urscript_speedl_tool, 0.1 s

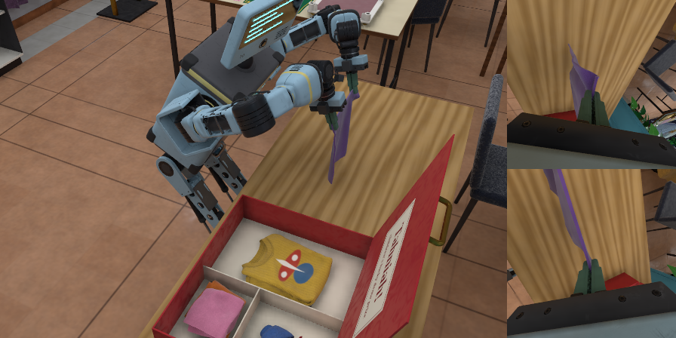R 266 964 1276, 32 95 -7, 83 -31 -46, 3. L 362 955 1475, 17 90 -40, 82 -35 -45, 3. Base. Camera 2056, 0 67 74, 100 0 0

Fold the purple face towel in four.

speedl(in_tool([0.000, 0.000, 0.000, 0.00, 0.00, 0.00]), a=5) # right
rq_move(249) # right
speedl(in_tool([0.000, 0.000, 0.000, 0.00, 0.00, 0.00]), a=5) # left
rq_move(250) # left
set_base([0.000, 0.000, 0.00])
